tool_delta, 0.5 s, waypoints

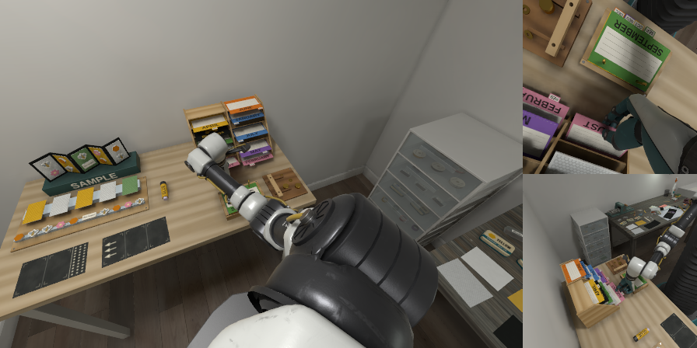R -154 653 615, -18 59 79, 13 81 -58, 0, tips 15 39 124, 24 53 125, 6 54 125, -10 41 65, -21 39 59. Base. Head -55 48. Camera 710, 0 74 67, 100 0 0

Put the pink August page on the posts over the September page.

R518513405501500500500t502513495i499494497m500495497r500500494l501501496 B500500500
